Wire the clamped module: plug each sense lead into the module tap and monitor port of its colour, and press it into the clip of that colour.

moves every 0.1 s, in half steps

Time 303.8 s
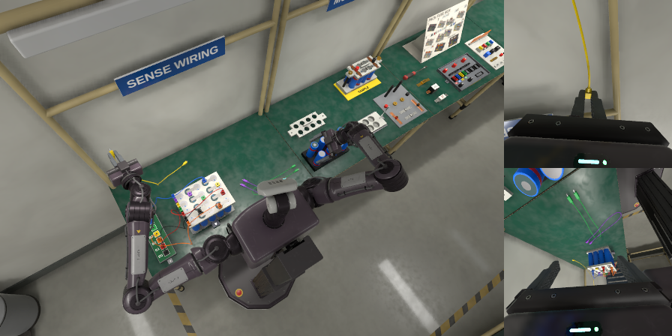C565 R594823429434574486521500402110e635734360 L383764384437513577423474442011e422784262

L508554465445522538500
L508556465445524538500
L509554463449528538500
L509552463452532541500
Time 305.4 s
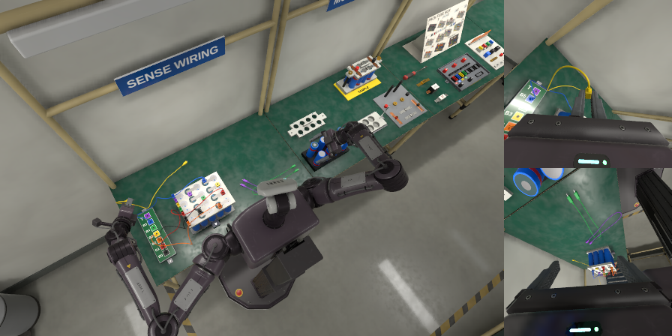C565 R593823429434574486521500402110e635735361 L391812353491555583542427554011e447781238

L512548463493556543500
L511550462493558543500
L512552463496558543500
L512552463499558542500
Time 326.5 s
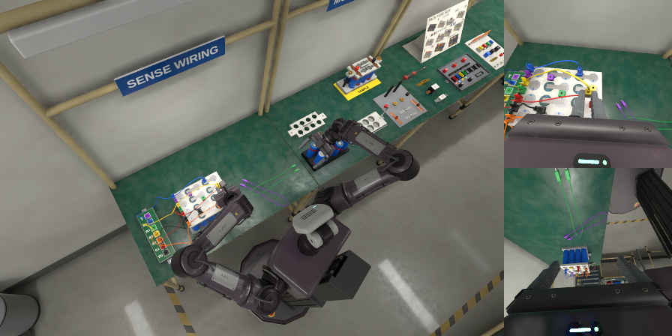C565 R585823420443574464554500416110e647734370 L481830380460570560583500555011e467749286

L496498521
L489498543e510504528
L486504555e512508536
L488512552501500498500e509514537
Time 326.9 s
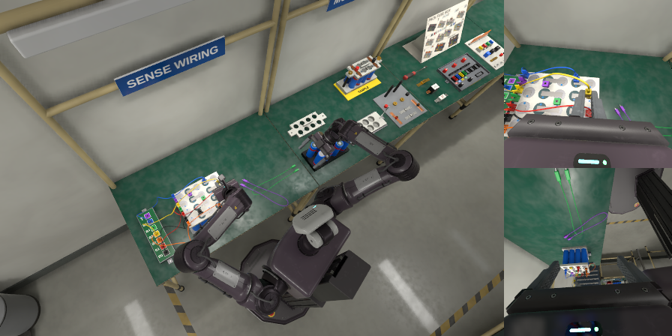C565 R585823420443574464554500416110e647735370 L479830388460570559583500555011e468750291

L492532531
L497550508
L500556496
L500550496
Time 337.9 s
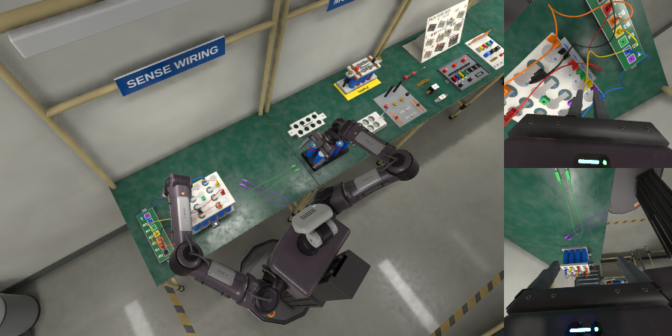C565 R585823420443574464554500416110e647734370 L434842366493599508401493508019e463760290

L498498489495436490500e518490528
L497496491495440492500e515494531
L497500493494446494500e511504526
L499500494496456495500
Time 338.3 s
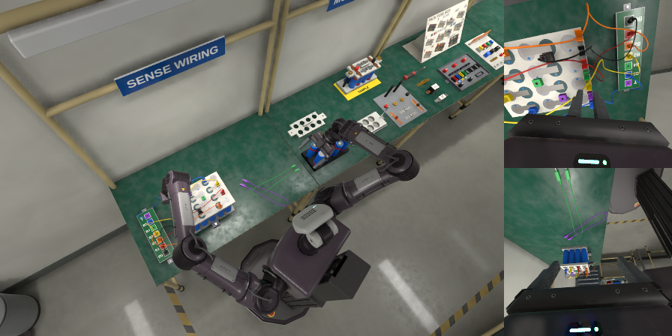C565 R585823420443574464554500416110e647734370 L434841364497600502407498464019e466759295

L498500492496466495500e511500519
L500500493498476496500
L500500496499484497500
hold
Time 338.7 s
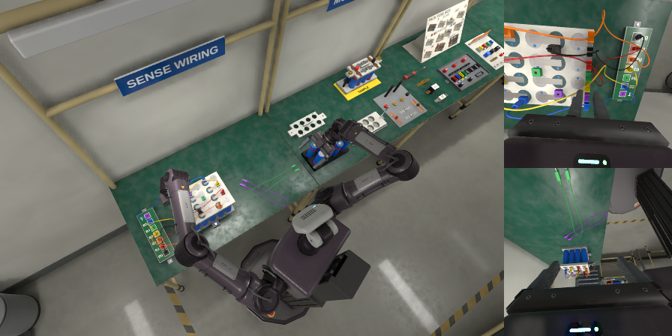C565 R585823420443574464554500416110e647734370 L433841364500600500416500446019e467759297

L500502496500498500500
hold
hold
L494472494504504500500
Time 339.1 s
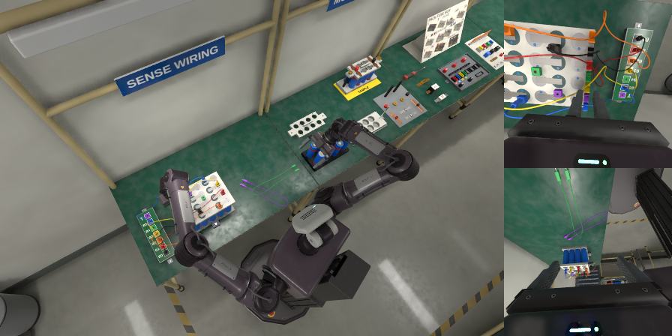C565 R585823420443574464554500416110e647734370 L433842363500600500417500445019e467759297

L485448490507510500500e507470485
L463450476516522501500
L439466465527536503500
L421476456534548503500
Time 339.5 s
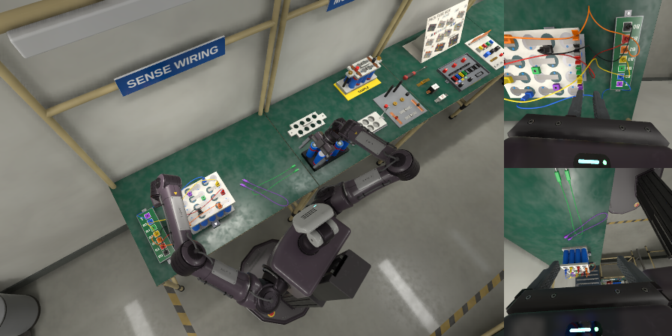C565 R585823420443574464554500416110e647734370 L426832360500599512409505460019e464754286

L419480455534556506500
L443484466528560511500e480516439
L478488483519562519500e488510459
L518494505503562528500
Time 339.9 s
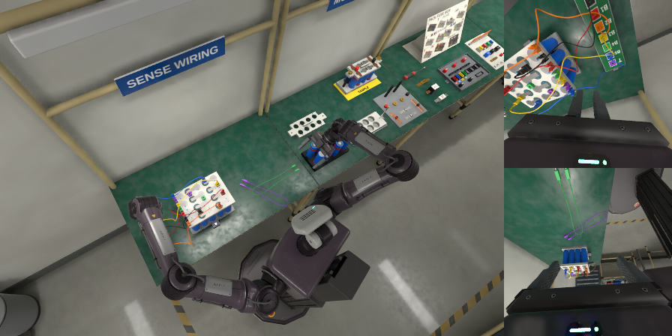C565 R584823420444574464554500416110e647734370 L413829353503595532400501504019e460756271

L552500522493558536500
L574506536486554541500
L584508540482550543500
L581508540483546541500
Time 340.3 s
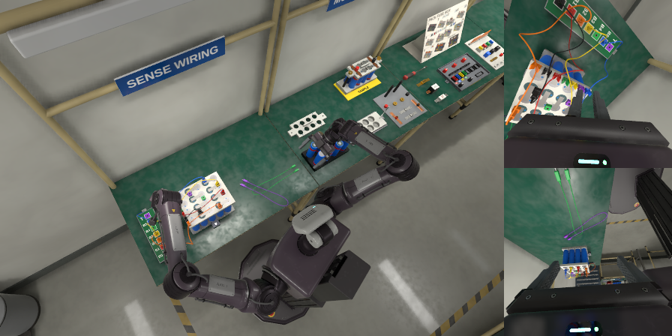C565 R585823420443574464554500416110e647734370 L425830359489596526411479541019e463750273

L573508535485540538500e530468546
L558514528488532530500
L542522523490526522500
L522534514494516513500
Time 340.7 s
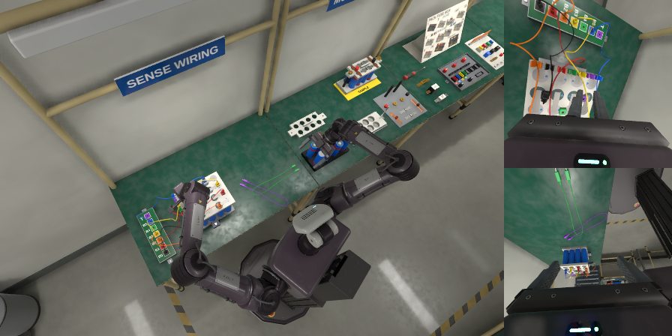C565 R585823420443574464554500416110e647735370 L440833367469593521437464568019e469745282

L504540505
L497524501
L498506499500500500500
hold
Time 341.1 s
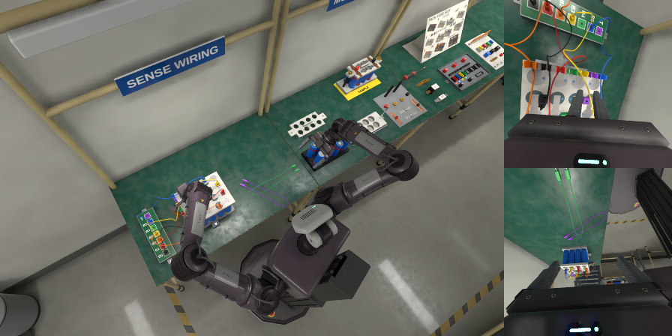C565 R584823420444574464554500416110e647735370 L440839368468593520439463571019e468747285

L502498497
L499502497
L496514500
L489526502
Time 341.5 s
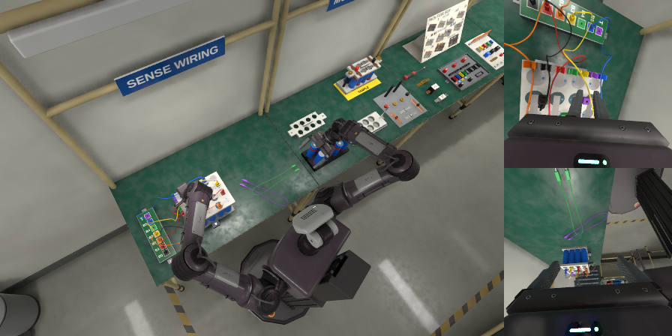C565 R585823420443574464554500416110e647735370 L440840369468592520439463571019e468748285

L488530504
L491528503
L493524503e489524510
L494520501e488526507
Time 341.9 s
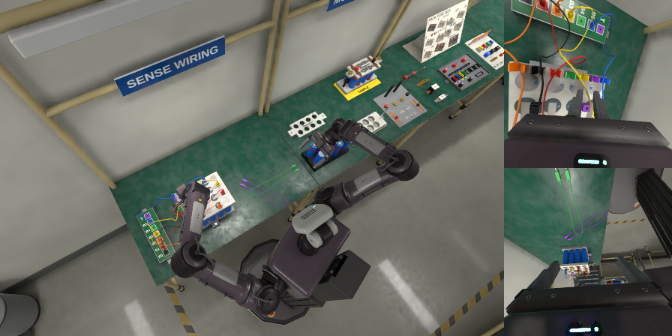C565 R585823420443574464554500416110e647734370 L438847370468593520439464571019e466752288

L496510500e492518505
hold
hold
L502498497502500501497
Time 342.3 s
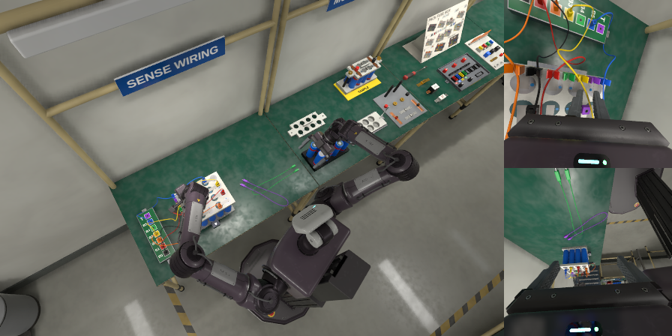C565 R585823420443574464554500416110e647734370 L437848370468593520439463571019e465754288

L500498496502500501496
L499498497
hold
L501500498
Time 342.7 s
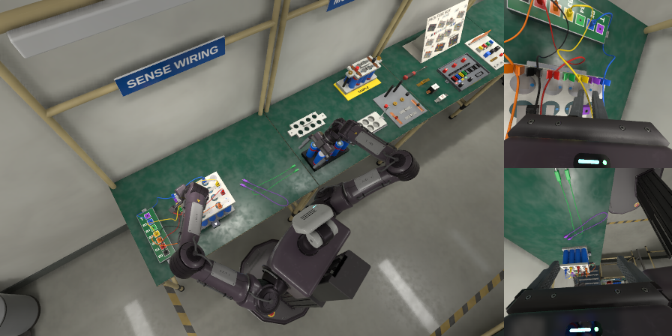C565 R585823420443574464554500416110e647734370 L437848370468592521440463570015e465754287

L502500497500500500497
hold
L499498497500500500497
L499498497
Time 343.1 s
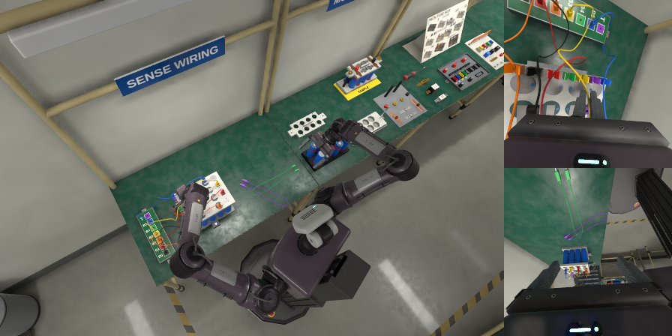C565 R585823420443574464554500416110e647734370 L437848370468592521439463570007e465754287

L501498498500500500497
hold
hold
L500500496
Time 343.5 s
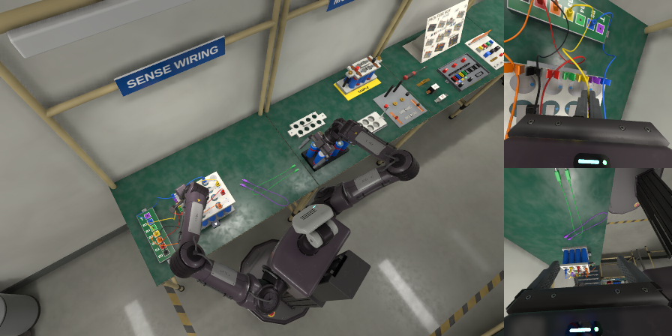C565 R585823420443574464554500416110e647734370 L438848370468592521439463570002e465754288

hold
hold
hold
L495494492498506492500
L492492487497512486500
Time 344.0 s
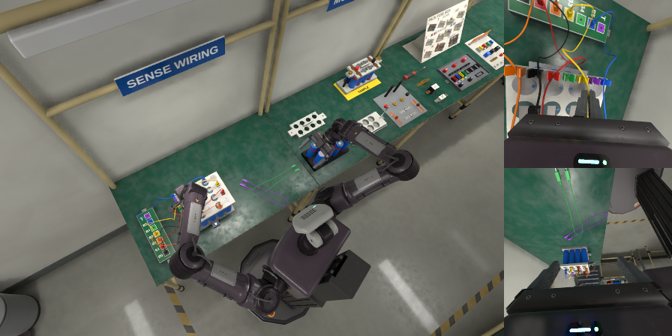C565 R585823420443574464554500416110e647734370 L437848370472594521440466573002e464754287

L488490482496518481500
L487490480496518481500e486518481
L484492480497514486500
L481496478498508492500
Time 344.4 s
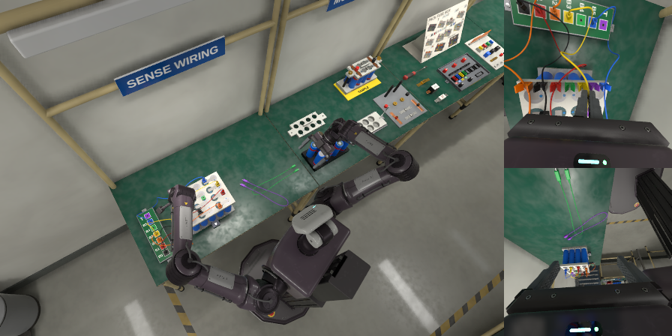C565 R584823420443574464554500416110e647735370 L434846366486597520446475580002e462757282

L479498477
L475498477
L471500474
L468502472
